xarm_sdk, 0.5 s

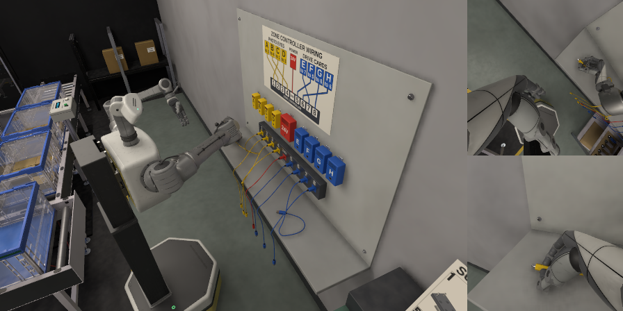R 708 257 785, 10 57 -82, 98 -18 0, 0, tips 18 38 122, 19 61 123, 7 47 73, -11 44 65. L 463 408 990, -24 -89 -38, -37 -28 89, 104, tips 9 10 133, 25 -112 135, 6 -113 135, -11 -113 131. Base. Camera -129 -1095 1856, 42 68 -60, 81 -58 -10
right.set_servo_cartesian([707.9, 256.6, 784.9, 179.8, -35.1, 80.0])
right.set_gripper_position(0)
right.move_thumb(17.6, 37.8, 122.3)
right.move_index(19.0, 60.7, 123.3)
right.move_middle(7.3, 47.3, 73.2)
right.move_ring(-10.7, 43.5, 64.8)
left.set_servo_cartesian([463.0, 408.0, 990.2, 113.2, -15.5, -21.3])
left.set_gripper_position(850)
left.move_thumb(8.8, 10.0, 133.1)
left.move_index(24.9, -112.4, 134.9)
left.move_middle(6.5, -112.6, 135.3)
left.move_ring(-11.4, -113.2, 131.3)
base.move(0.0, 0.0, 0.0)

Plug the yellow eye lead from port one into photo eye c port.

right.set_servo_cartesian([706.6, 251.9, 823.3, 181.1, -35.7, 76.2])
right.set_gripper_position(3)
right.move_thumb(18.7, 48.3, 118.8)
right.move_index(21.1, 51.4, 119.0)
right.move_middle(7.3, 48.3, 68.2)
right.move_ring(-10.7, 44.8, 60.8)
left.set_servo_cartesian([463.2, 408.0, 990.1, 113.2, -15.5, -21.3])
left.move_index(24.9, -112.5, 134.8)
